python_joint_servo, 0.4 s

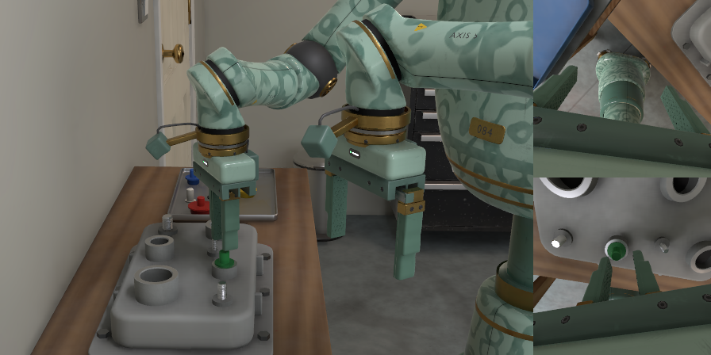R joints 33 20 -41 88 80 -126 88, 442 -165 114, -1 1 -100, -9 -100 -1, 29. L joints 71 28 -90 103 102 -102 108, 397 91 191, 0 0 -100, 0 -100 0, 110. Torso joints 513. Base. Camera 868 690 525, -47 -82 -33, -87 49 1
right.servo_j([0.580, 0.348, -0.710, 1.543, 1.397, -2.196, 1.531])
right.gripper.move(0.029)
left.servo_j([1.244, 0.486, -1.572, 1.797, 1.786, -1.787, 1.883])
left.gripper.move(0.110)
torso.move(0.513)
base.move(0.000, 0.000, 0.000)

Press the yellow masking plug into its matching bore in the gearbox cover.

right.servo_j([0.440, 0.574, -0.604, 1.813, 1.554, -2.275, 1.577])
